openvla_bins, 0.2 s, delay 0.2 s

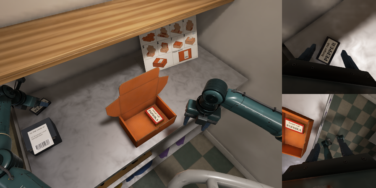R 213 122 652, -4 62 78, 95 27 -17, 60. L -531 43 839, 3 20 98, 97 25 -8, 84. Base. Camera 751, 4 -62 -79

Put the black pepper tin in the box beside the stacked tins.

128 128 128 128 128 128 140 128 131 131 128 128 129 127 128 128 128
